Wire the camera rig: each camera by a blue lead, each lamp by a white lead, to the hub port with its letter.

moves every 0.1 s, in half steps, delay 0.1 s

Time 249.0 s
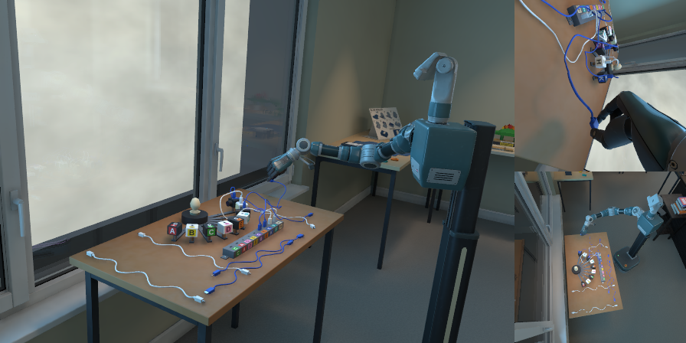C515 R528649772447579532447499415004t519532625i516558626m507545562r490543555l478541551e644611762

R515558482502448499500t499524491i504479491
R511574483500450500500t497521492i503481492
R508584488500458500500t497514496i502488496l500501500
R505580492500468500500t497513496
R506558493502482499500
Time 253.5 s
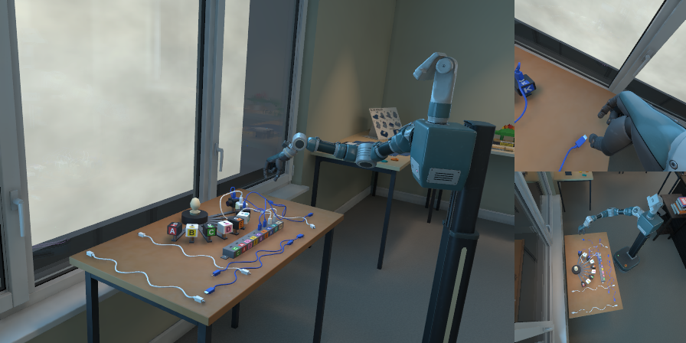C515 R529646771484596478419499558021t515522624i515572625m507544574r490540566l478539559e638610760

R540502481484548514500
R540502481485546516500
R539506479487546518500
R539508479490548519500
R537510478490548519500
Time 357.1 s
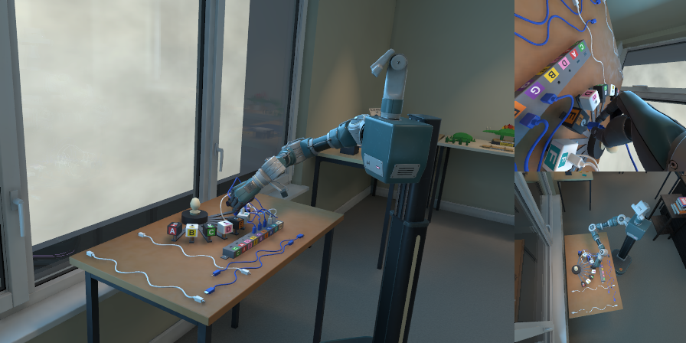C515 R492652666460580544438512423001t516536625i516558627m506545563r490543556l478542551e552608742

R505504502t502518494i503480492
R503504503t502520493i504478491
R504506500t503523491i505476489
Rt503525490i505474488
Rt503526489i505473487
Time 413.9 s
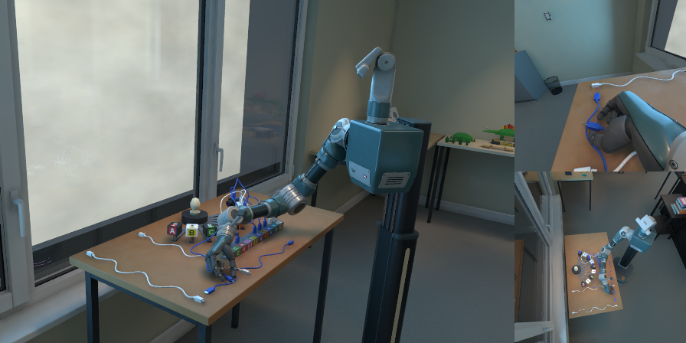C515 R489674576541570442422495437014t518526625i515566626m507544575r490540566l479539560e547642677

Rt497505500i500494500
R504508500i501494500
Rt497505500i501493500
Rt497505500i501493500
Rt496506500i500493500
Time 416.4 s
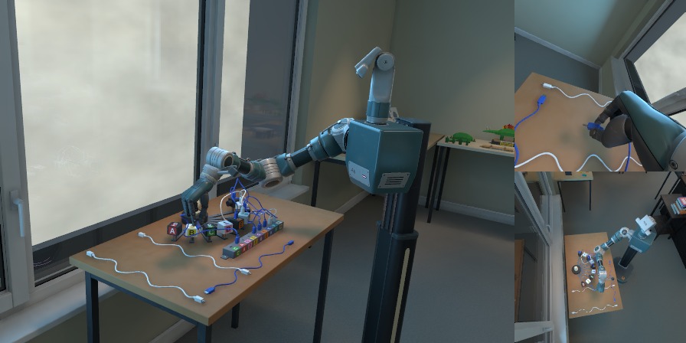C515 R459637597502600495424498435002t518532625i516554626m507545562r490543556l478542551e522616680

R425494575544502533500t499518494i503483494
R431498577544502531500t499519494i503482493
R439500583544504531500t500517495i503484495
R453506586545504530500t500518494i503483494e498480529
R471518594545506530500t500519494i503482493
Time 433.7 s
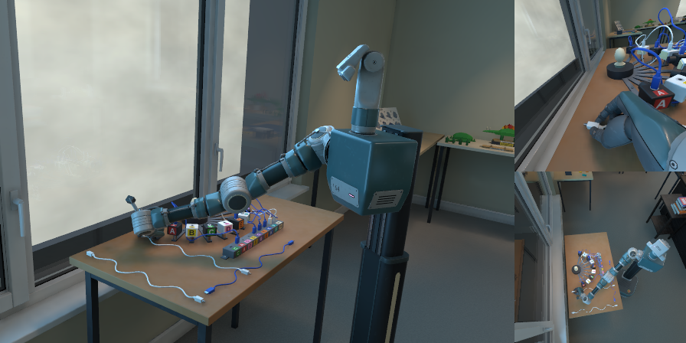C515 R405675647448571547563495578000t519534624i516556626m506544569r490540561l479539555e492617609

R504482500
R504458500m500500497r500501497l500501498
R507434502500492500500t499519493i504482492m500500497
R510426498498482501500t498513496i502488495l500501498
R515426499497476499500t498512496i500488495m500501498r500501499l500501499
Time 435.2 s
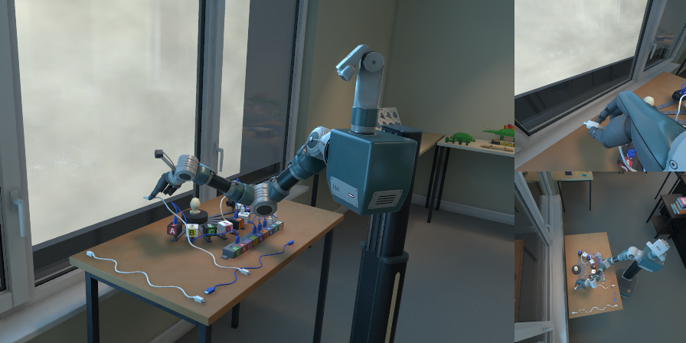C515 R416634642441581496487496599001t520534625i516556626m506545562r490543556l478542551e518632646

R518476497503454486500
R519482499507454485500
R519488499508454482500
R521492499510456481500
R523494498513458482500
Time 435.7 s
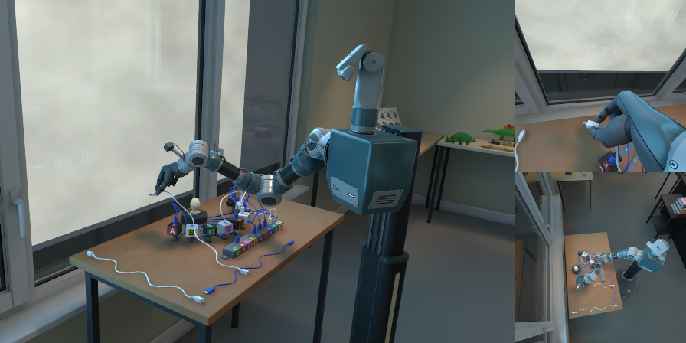C515 R421629641459589478446496584001t520534625i516556626m506545562r490543556l478542551e523627659

R526496495517458483500e513466540
R530496495519458482500
R534496494523460483500
R539496490526462484500
R543498488528464483500
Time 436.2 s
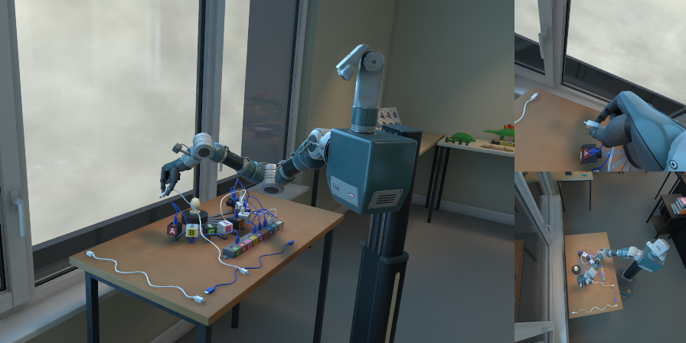C515 R429628641482597483418495557001t520534625i516556626m506545562r490543556l478542551e526618668

R544500488530466484500t499510497
R544504488536468487500t499511496i502488495
R545508490538470488500t499510497i502489496
R546514491539472490500t499513496i502487495
R542520493542474493500t499515495i502485495
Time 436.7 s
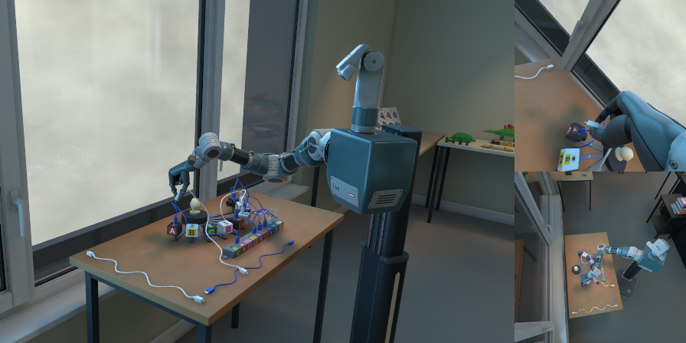C515 R440630639496599510404493528002t520534625i517556626m506545562r490543556l478542551e529610676

R538524494543478495500t499513496i501488496
R533528498545480496500t499511497i501490497
R530534500546482498500t499513496i502487495
R522542502547484500500t499515495i502485494
R518548502548488501500t499517494i503483493
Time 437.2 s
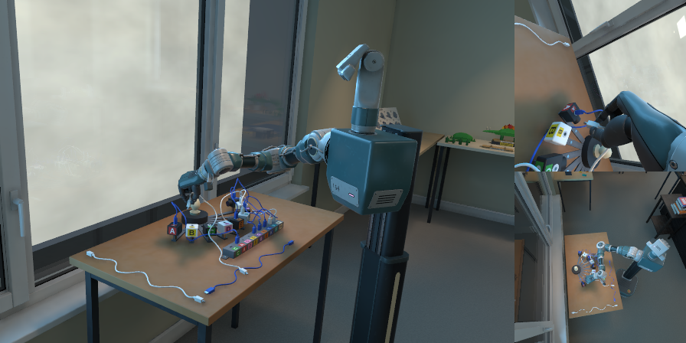C515 R450637640495588548400491505001t520534625i516556626m506545562r490543556l478542551e529603680

R513550500543490501500t499515495i502485494
R507546497535492502500t499510497i502490497
R506540498520496501500i502490496
R504530499509498501500
R504516499
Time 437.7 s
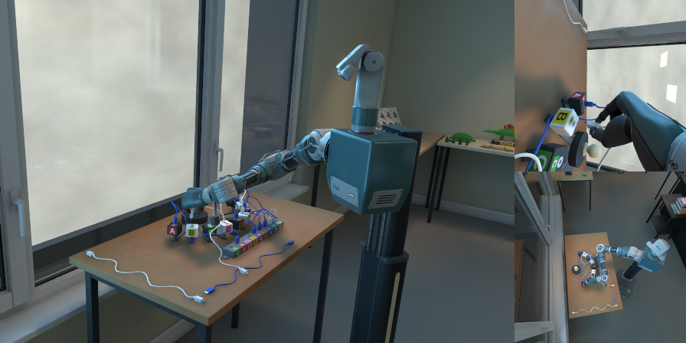C515 R452648641489567573401490493001t520534625i516556626m506545562r490543556l478542551e528609676

hold
hold
R501498497499500498500
R504502494498498490500
R505508492499498481500
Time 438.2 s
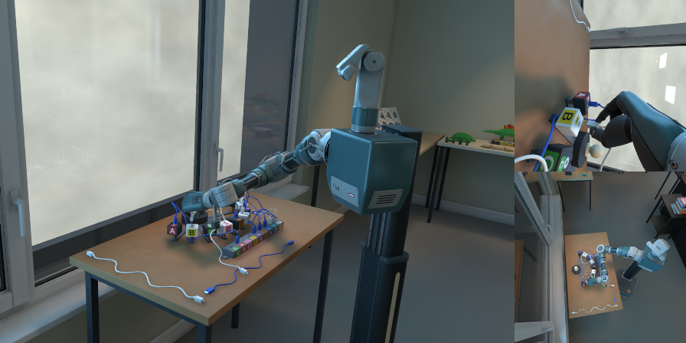C515 R452650641488566574401491493002t520534625i516556626m506545562r490543556l478542551e528610675

R504508494499498485500
R502506499
R501502504
R501502502
R501502502
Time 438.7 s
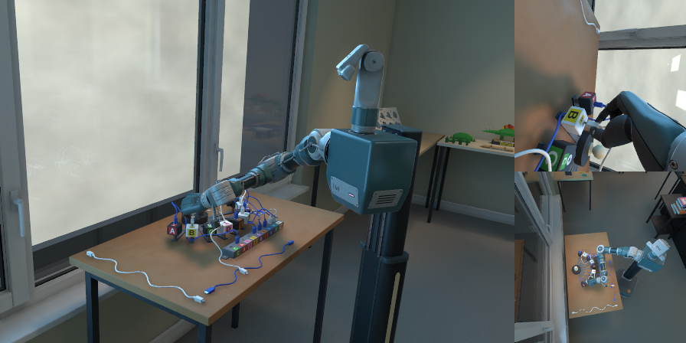C515 R452652641494568573400500492002t520534625i516556626m506545562r490543556l478542551e527610675

hold
R501500502
R501500502
hold
R503502497
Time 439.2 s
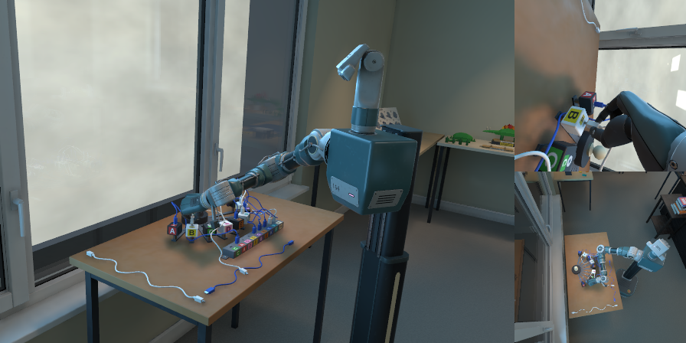C515 R452653641493568573400499492002t520534625i516556626m506545562r490543556l478542551e528610675

hold
R505502496
Rt499513496i502487495
Rt499512496i502488496
Rt499514496i502486495
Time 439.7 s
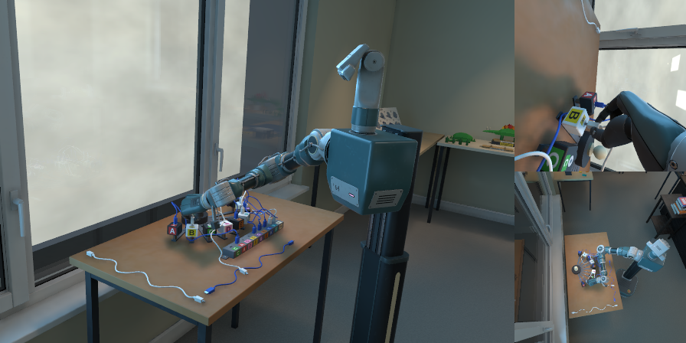C515 R452653641493568573400499492001t519534625i516556626m506545562r490543556l478542551e528611675

Rt500516495i503484494
Rt501520492i504479491m500500501
R504504500t502528488i506471486
R504506500t502530486i506469484
R505504502489500498500
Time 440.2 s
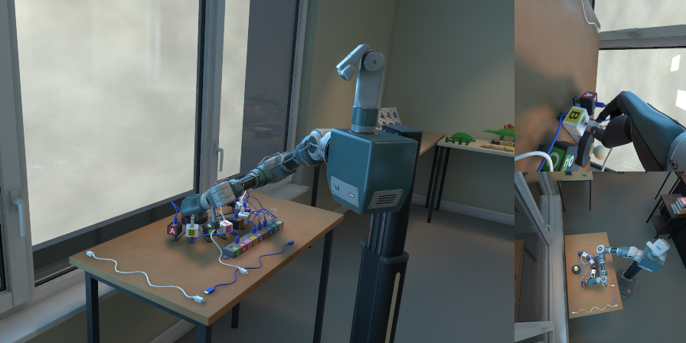C515 R452654641493568573400499492000t518535624i516557626m506545563r490543556l478542551e528611675

R503502503475500496500e510464526
R504502505469500497500
R504502505467500497500
R505502502467500497500
R505504502470500499500
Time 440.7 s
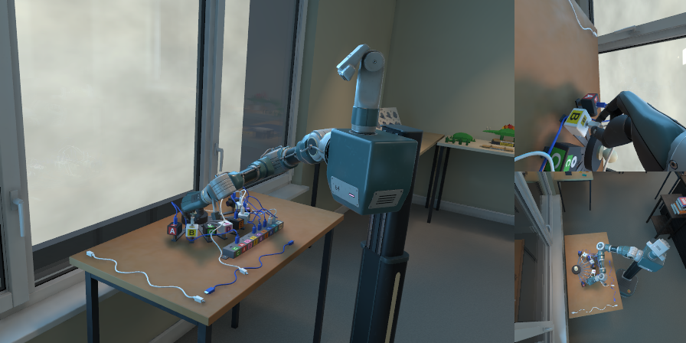C515 R452654641495581559400499492000t518536624i516557626m506545563r490543556l478542551e530603680

R504506500480500499500
R506510498
R507514495
R507516497t504528487
R506516500
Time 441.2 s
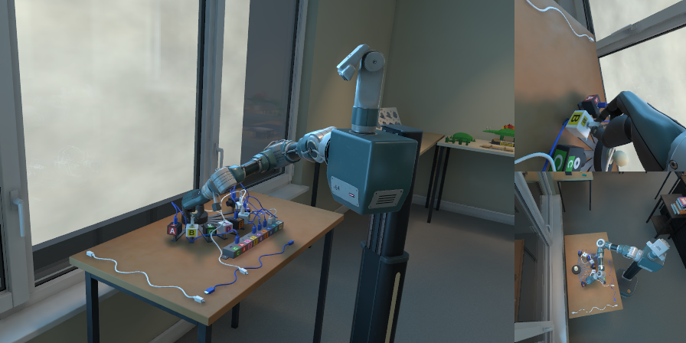C515 R452654642495588547400498492000t517536624i516557626m506545563r490543556l478542551e533598683

R508518504
R510520503499500496500
R511520500
R509520496
R509520495t502529487
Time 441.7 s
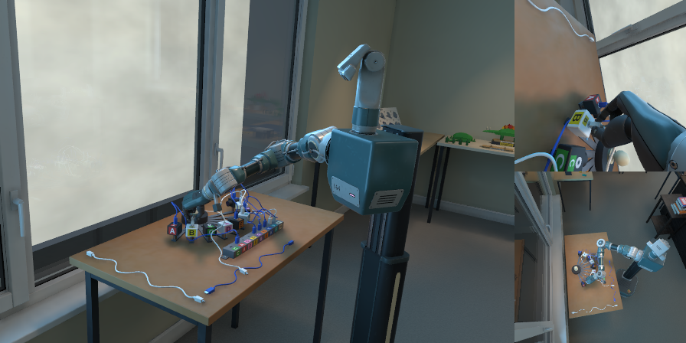C515 R453655642494588547400498492000t517537624i516557626m506545563r490543556l478542551e533597684

R507520495
R503520497
R503518501
R503514503
R506512504
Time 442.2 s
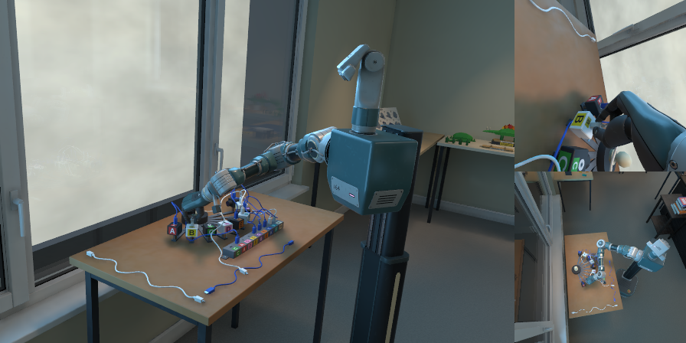C515 R452656641495588547400499492000t514537624i516557626m506545563r490543556l478542551e533599683

R508512504
R510512503
R509512501
Rt506528487
hold
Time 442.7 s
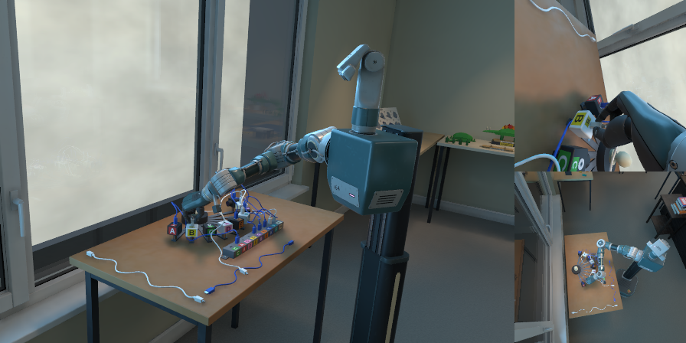C515 R453656641495588547400499492000t514537624i516557626m506545563r490543556l478542551e533599683

hold
R504506500t503515495i503483494
R502502499t499500500i500499500
R502500499t500499500i500501500
R502500499t499499500i499501500
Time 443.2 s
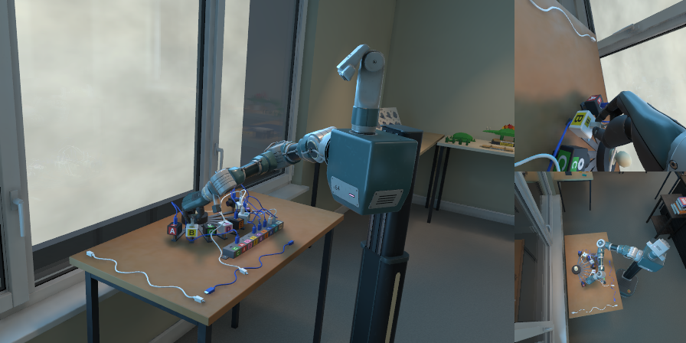C515 R453656641495588547400499492001t514536624i516558626m506545563r490543556l478542551e533599683

R502496499t500499499i500501499
R503492497t500498499i500502499
R504470488t500491500i499509499m500500502r500499504l501498502
R506446481t501489501i499512499m500497505r500499503l500499503
R514420486498498501500t501493501i499508500m500499507r500498507l501498505
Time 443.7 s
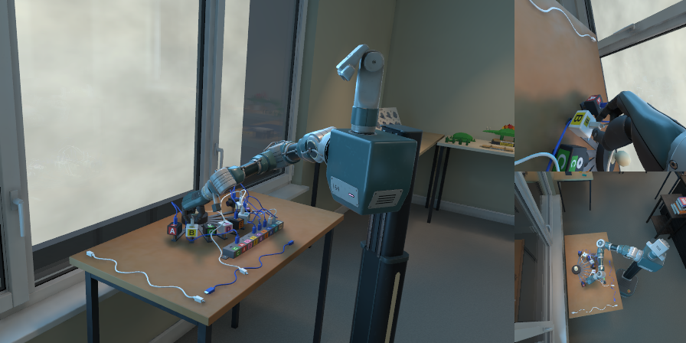C515 R453654641496588547400500492007t514532623i516563626m506545564r490542556l478542552e532598683

R528406496496498500500i500502500m500500504r500499504l500499504e522470519
R535404497495498498500m500501505
R536416493495498498500i500498500m500500505r500500502l500500502
R522444492m500499503
R509478495m500500502r500500502l501500502
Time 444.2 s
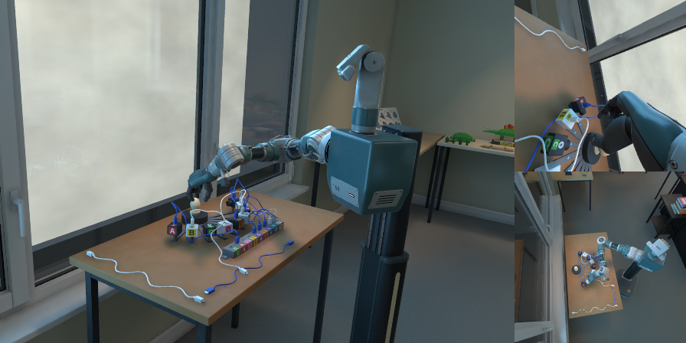C515 R459632638495590543401500490017t515525624i515570626m506543572r490541563l478540557e536594686

R501496497500500500500r500500502
hold
Rl500500501
hold
B496497499
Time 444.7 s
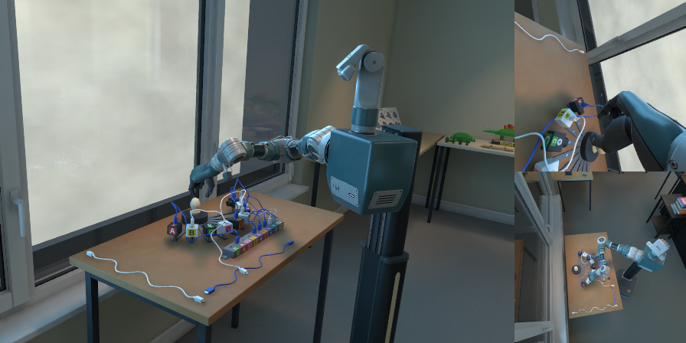C515 R460629638495590543401500489017t515525624i515569626m506543574r490541565l479539559e536594686

B487491498
B476484497
B466477495
B457472494
B451467493
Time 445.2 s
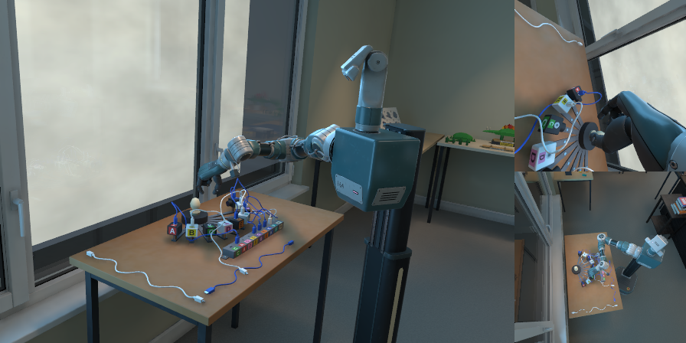C515 R467629650496590543400500491017t515525624i515569626m506543574r490541565l479539560e543595695

B447465492
B445463492
B445464492
B448466493
B453469493
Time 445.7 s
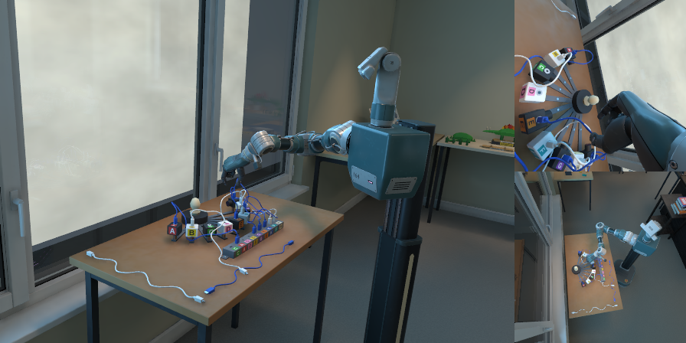C515 R488629683497590543400500493017t515525624i515569626m506543574r490541565l479539560e563594725

B460473494
B469479495
B479486497
B489493499
hold
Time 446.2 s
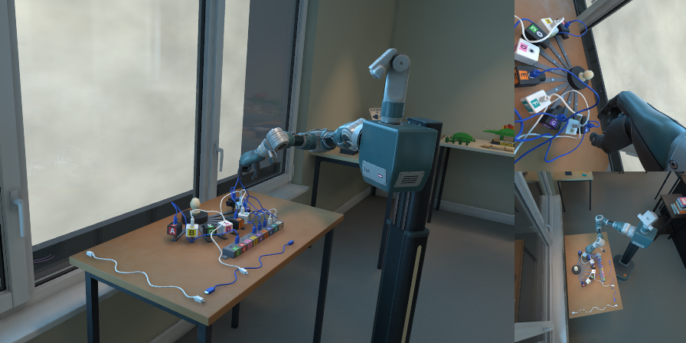C515 R501629703498590543400500495017t515525624i515569626m506543574r490541565l479539560e579594745

hold
hold
hold
hold
hold
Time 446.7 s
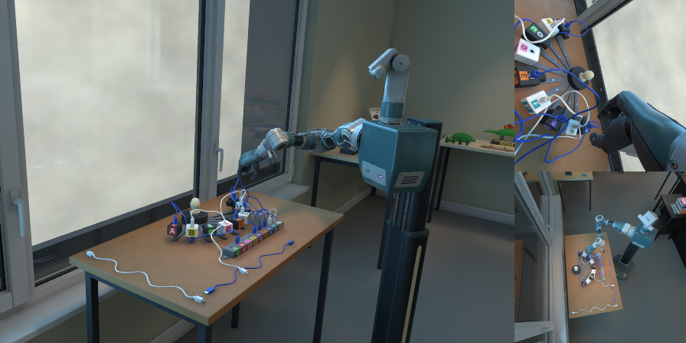C515 R501629702498590543400500495017t515525624i515569626m506543574r490541565l479539560e579594746

hold
hold
R501498497498500501500
R502500493491500499500
R501500487480498499500
